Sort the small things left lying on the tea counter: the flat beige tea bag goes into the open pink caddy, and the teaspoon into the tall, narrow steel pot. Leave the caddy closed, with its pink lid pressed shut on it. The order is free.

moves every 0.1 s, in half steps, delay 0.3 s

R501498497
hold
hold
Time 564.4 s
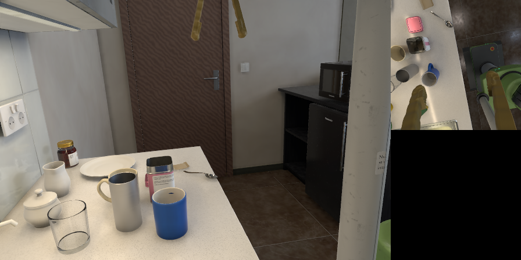C516 R514495423500600499599500516096e631455346

hold
hold
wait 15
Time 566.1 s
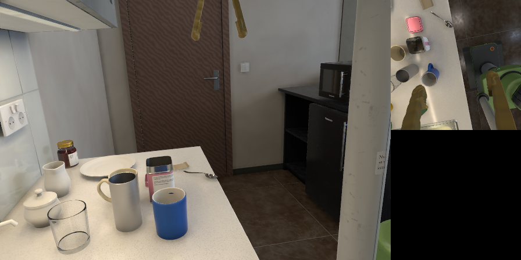C516 R514495423500600499599500516096e631455346

hold
hold
hold
hold
hold
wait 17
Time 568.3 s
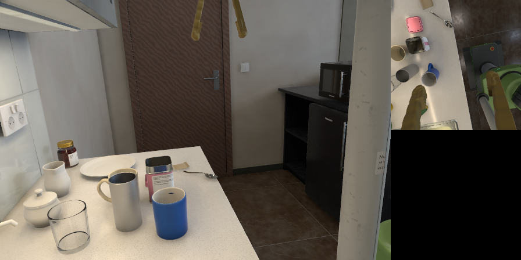C516 R514495423500600499599500516096e631455346

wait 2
R494512507500500500460
R488528518500498500460
R480546533500498500460
R475560544502498499460
R471570552502496499460
R468574556500496500460
R467576558501496502466
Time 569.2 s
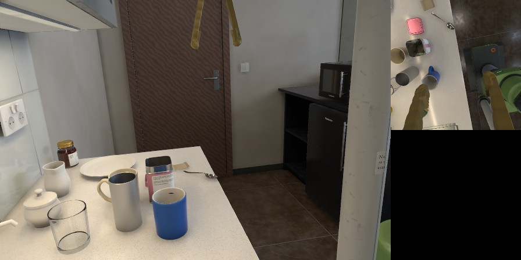C516 R511501428500600499599500517083e628455347

R468576558503496501500
R469576555502496499500
R467576558502496499500
R467576558503496501500
R468574558503496501500
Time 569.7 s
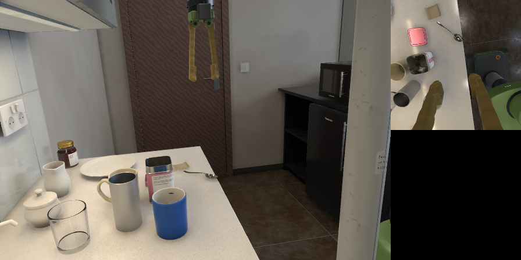C516 R504519442500600499598500520043e616453353

R468576558
R468576558500496500500
R468574558
R467574558503496501500
R468574556503496501500
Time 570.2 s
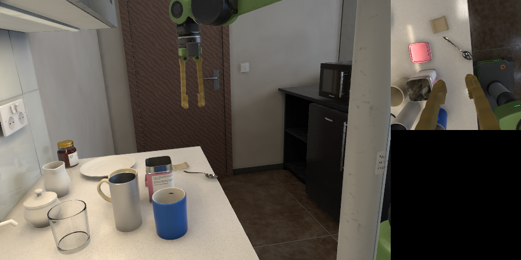C516 R495543460500600500597500524031e601452365

R470574557502496499500
R469576559500496500500
R468574558501496502500
R471568552503496501500
R473562547
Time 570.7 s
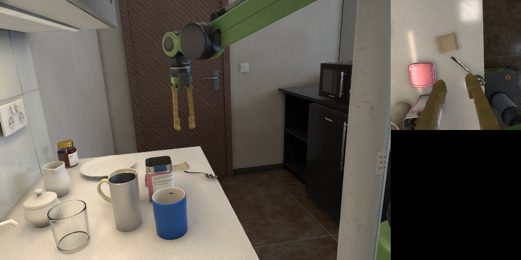C516 R487564476500600500596500527031e585455380

R480546535500498500500
R488528523
R493512510
R498502501
hold
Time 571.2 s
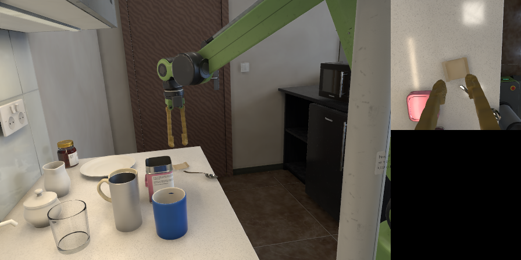C516 R480582490500600499595500530031e572462395

hold
hold
hold
R500494496
hold
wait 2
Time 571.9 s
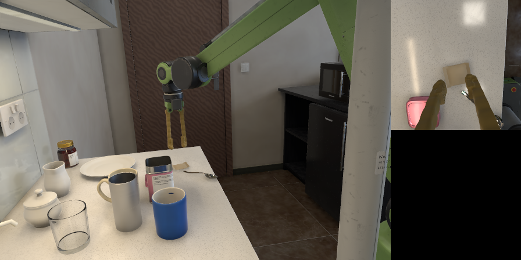C516 R479584492500600500595500530031e571463396

R500512496
R501528493
R503544492502498499500
R505554491
R504554494
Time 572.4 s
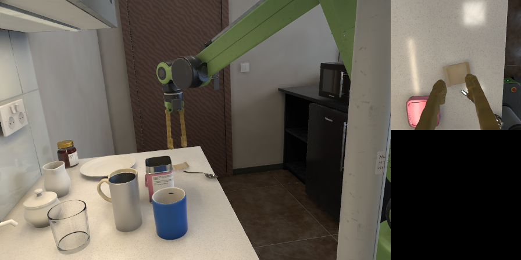C516 R479584491500600500595500530031e571463396

R503548497
R501536497
R501528497
R501514497
R499506498
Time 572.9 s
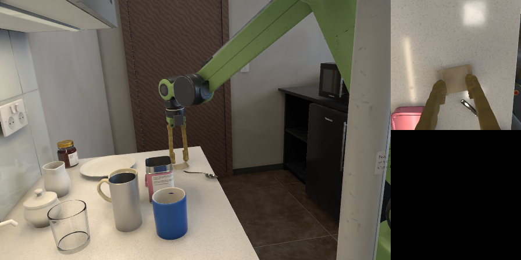C516 R480598490500600500595500531031e567465400

R499504498500500500490
R500504500500500500490
R500504500502500499490
R499504498502500499490
R498504496500500500490
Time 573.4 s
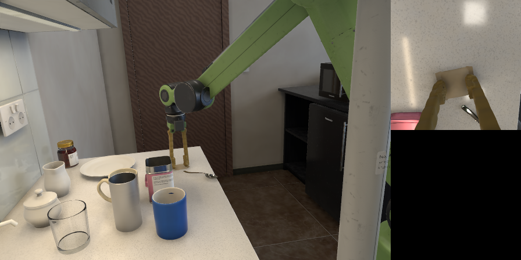C516 R480602490500600500595500531032e566466401

R501504497500500500490
R499504498500500500490
R499504498500500500491
R499504498500500500494
hold
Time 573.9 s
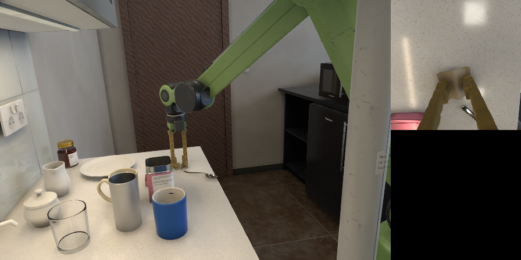C516 R480602490500600500595500531018e566466401

hold
hold
hold
hold
hold
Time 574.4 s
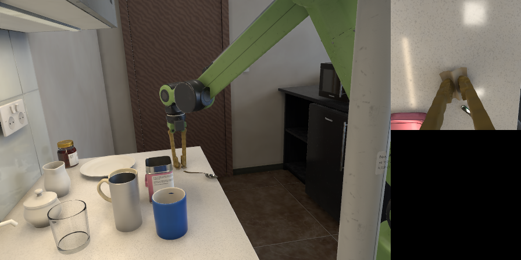C516 R480602490500600500595500531007e566466401

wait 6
R499502498
R499486498
R498464496
R499432487500502500500
R498408481500504500500
R497398477500506500500
R493394470500506500500
R489404450500506500500
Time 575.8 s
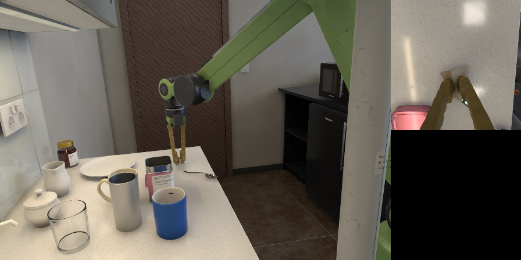C516 R480594489500600500595500531006e568464398

R485418430500508500500
R480446410500508500500
R477470399501506502500
R477488392501504502500
R476496390500506500500
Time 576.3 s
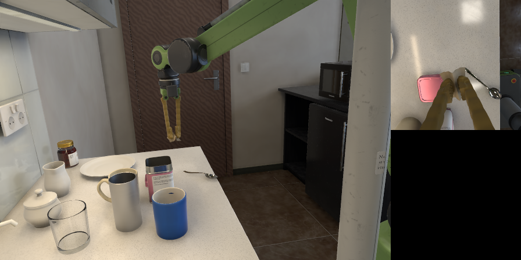C516 R478571481500600500597500526006e578458386

R477498397
R479498407498504501500
R485498426498504501500
R487500451
R493500475
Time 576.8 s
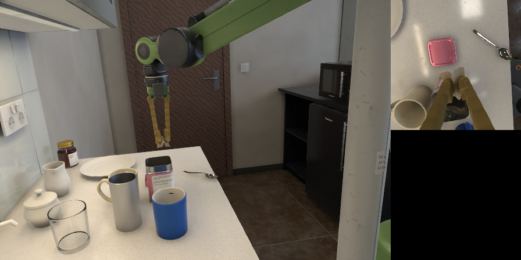C516 R471565451501600502598499520006e584455375

hold
R501498497498502501500
hold
R500498500500500500500
hold
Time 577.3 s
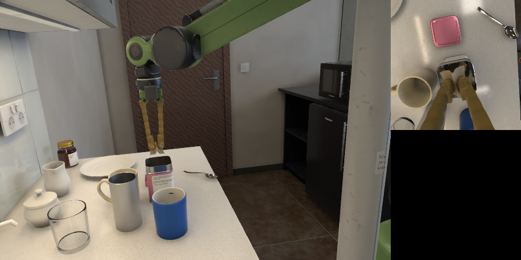C516 R468565440500600501598500518005e586454372

R501498497
hold
hold
hold
hold
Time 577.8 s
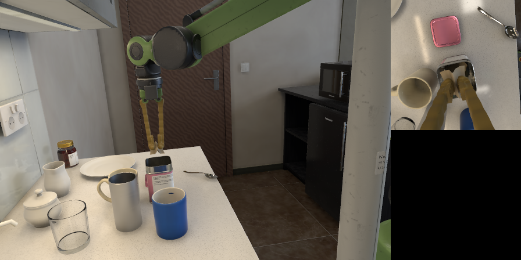C516 R468565440500600500598500518005e586454372

hold
hold
hold
hold
hold
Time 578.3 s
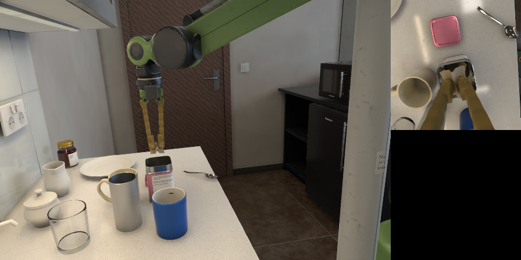C516 R468565440500600500598500518005e586454372

hold
hold
hold
hold
hold
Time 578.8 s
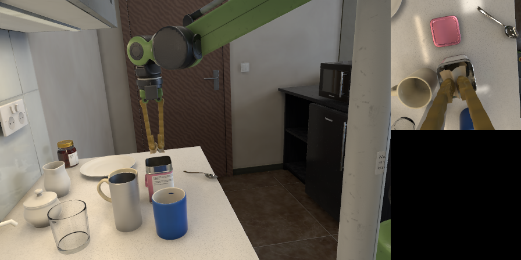C516 R468565440500600500598500518005e586454372

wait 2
R500502496
R500514491
R503530486
R503554488500502500500
R501570493
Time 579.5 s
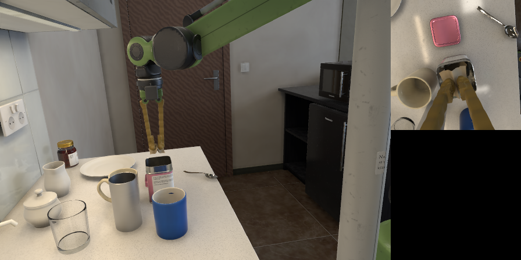C516 R468565440500600500598500518005e586454372

R498572496
R498564496
R499550498
R499536498500500500523
R501518497
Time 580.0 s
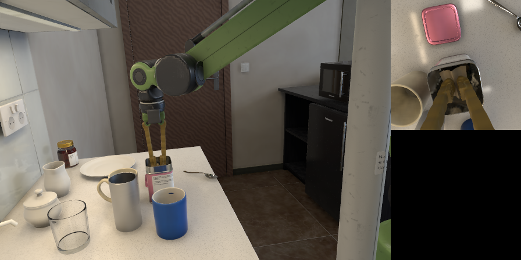C516 R469582438500600500599500517004e581456374

hold
hold
hold
hold
hold
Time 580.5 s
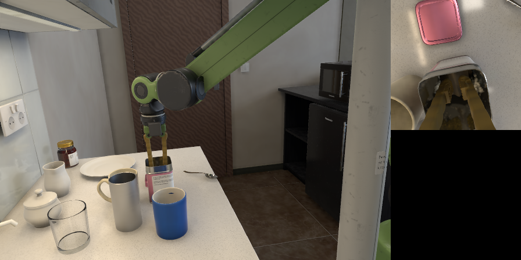C516 R469589438500600500599500517014e577457376

hold
hold
hold
hold
hold
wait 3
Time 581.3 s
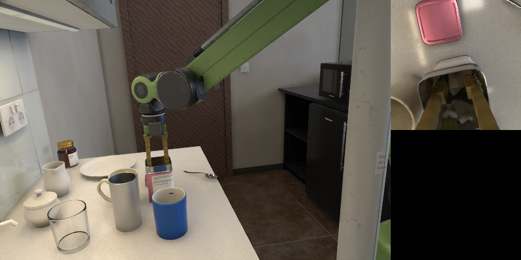C516 R469589438500600500599500517027e577457376

hold
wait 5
R501480497
R501456497
R501432497
R506418499500500500540
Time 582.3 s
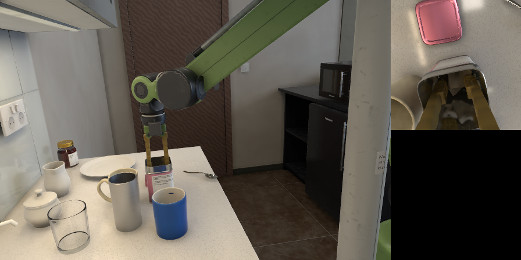C516 R469589438500600500599500517027e577457376

R534428513500500500540
R556452532500502500540
R526478559500504500540
R477498578502504499540
R449526579501502497540
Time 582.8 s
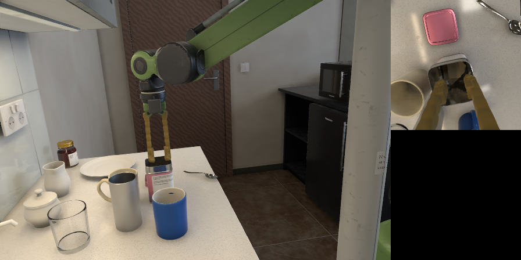C516 R471572439500600500599500517029e586454372

R448546566502502499540
R452564550502502499534
R460570537500502500500
R473556523501502502500
R484536514
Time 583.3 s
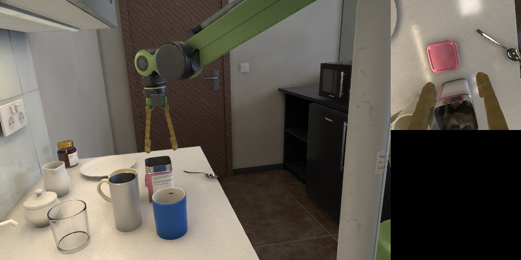C516 R468575458500600500599500514070e576458381

R491516504
hold
R501498497
hold
hold
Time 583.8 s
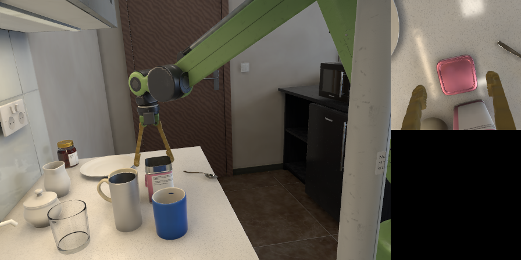C516 R461588465500600500599500513095e565463389

hold
hold
hold
hold
hold
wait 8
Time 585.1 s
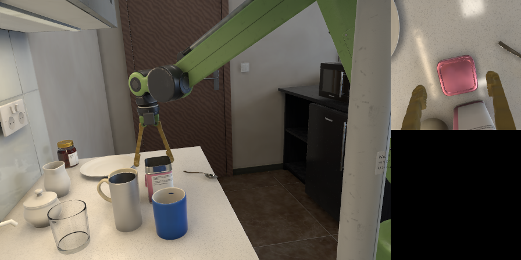C516 R461588465500600500599500513095e565462389

hold
R503514497
R505532496
R503546497
R503552497
R501546497
R501532497
R499516498
